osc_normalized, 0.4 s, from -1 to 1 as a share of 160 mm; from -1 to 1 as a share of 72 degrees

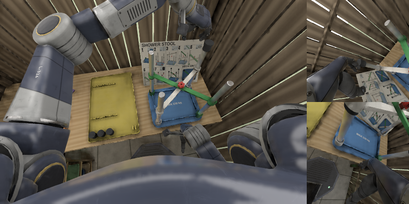R 167 -169 927, -40 2 -92, 88 -26 -39, 96, tips 15 -12 123, 21 106 124, 4 106 125, -13 107 122, -28 104 102. L 534 -222 1243, 34 -8 -94, 6 100 -7, 53, tips 14 -12 124, 24 -80 125, 7 -81 125, -10 -40 66, -22 -39 60. Base. Head -6 64. Camera 95 -6 1566, 43 -5 -90, -11 -99 0

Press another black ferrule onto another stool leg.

[-0.001, -0.002, 0.000, 0.000, 0.000, 0.000, -1.00, 0.000, 0.000, 0.000, 0.000, 0.000, 0.000, 0.000, 0.000, 0.000, 0.000, 0.000, 0.000, 0.000, 0.000, 0.000, -0.004, 0.053, 0.004, 0.000, 0.000, 0.000, -0.11, 0.000, 0.000, 0.000, 0.000, 0.000, 0.000, 0.000, 0.000, 0.000, 0.000, 0.000, 0.000, 0.000, 0.000, 0.000, 0.000, 0.000, 0.000, 0.000, 0.000]
